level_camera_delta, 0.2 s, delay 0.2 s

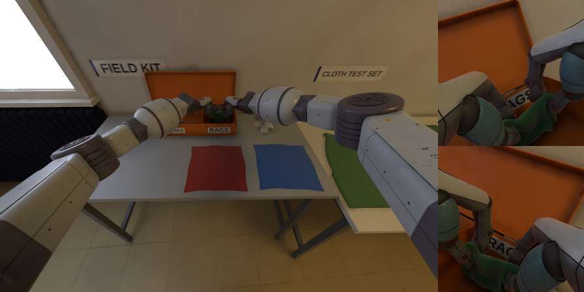R 39 551 829, -30 92 24, -18 -30 94, 0, tips 22 50 151, 30 70 154, 6 70 153. L -45 552 825, 30 93 23, -17 29 -94, 0, tips 22 -48 154, 30 -68 155, 6 -66 154. Base. Head 0 45. Camera 1448, 0 71 71, 100 0 0

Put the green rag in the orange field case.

R500506490495500500500t502516494i499487495m500496498 L500506491496500500500t500487496i499510496m500504498 B500500500
